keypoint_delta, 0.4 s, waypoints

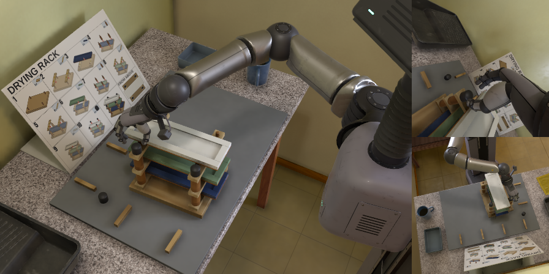R -166 835 718, -4 100 2, -99 -4 16, 35, tips 12 15 104, 20 63 105, 5 63 105, -9 34 54. Base. Camera 1055, 1 75 66, 100 -1 0

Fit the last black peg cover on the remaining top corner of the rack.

R452507470510498526500500518t500499500i500500500m500500500r500500502 B500500500
